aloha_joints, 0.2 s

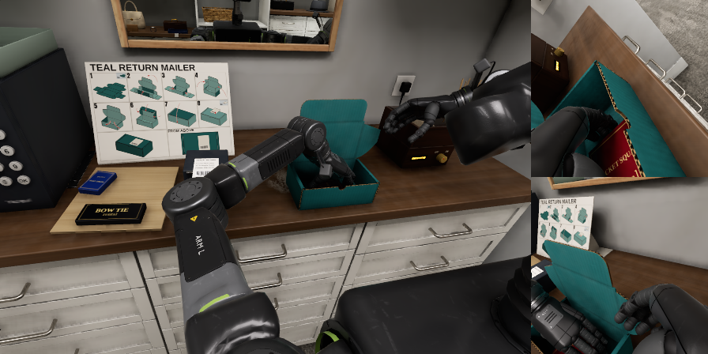R joints 95 61 -63 84 121 -71 20, 533 -249 192, -23 68 -70, 95 32 0, 57, tips 15 11 124, 21 83 125, 4 83 125, -12 84 121, -28 86 109. L joints 87 12 -72 78 87 -67 -32, 537 -87 14, 18 0 -98, 1 100 0, 96, tips 15 15 121, 21 -109 122, 4 -109 123, -12 -110 120, -28 -107 101. Torso joints 215. Base. Camera -16 250 485, 79 -21 -58, -22 -97 6
[1.525, 0.212, -1.252, 1.366, 1.515, -1.165, -0.553, 1.00, 0.015, 0.015, 0.121, 0.021, -0.109, 0.122, 0.004, -0.109, 0.123, -0.012, -0.110, 0.120, -0.028, -0.107, 0.101, 1.656, 1.073, -1.101, 1.458, 2.120, -1.235, 0.351, 0.60, 0.015, 0.011, 0.124, 0.021, 0.083, 0.125, 0.004, 0.083, 0.125, -0.012, 0.084, 0.121, -0.028, 0.086, 0.109, 0.215, 0.000, 0.000, 0.000]

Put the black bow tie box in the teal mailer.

[1.538, 0.210, -1.246, 1.365, 1.522, -1.176, -0.548, 1.00, 0.015, 0.015, 0.121, 0.021, -0.110, 0.121, 0.004, -0.109, 0.123, -0.012, -0.110, 0.120, -0.028, -0.108, 0.100, 1.656, 1.073, -1.101, 1.458, 2.120, -1.235, 0.351, 0.60, 0.015, 0.010, 0.124, 0.021, 0.084, 0.125, 0.004, 0.082, 0.125, -0.012, 0.084, 0.121, -0.028, 0.085, 0.109, 0.215, 0.000, 0.000, 0.000]
